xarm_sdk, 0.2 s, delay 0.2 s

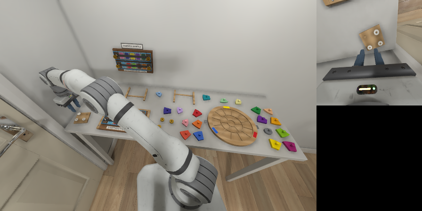R 525 557 901, 2 5 -100, -92 39 0, 28. Base. Camera 1 138 1444, 65 -10 -75, -15 -99 0
arm.set_servo_cartesian([525.2, 556.7, 900.7, 179.9, 3.2, -113.2])
arm.set_gripper_position(218)
base.move(0.0, 0.0, 0.0)

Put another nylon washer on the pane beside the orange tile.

arm.set_servo_cartesian([526.0, 567.3, 878.3, 180.1, 3.3, -106.4])
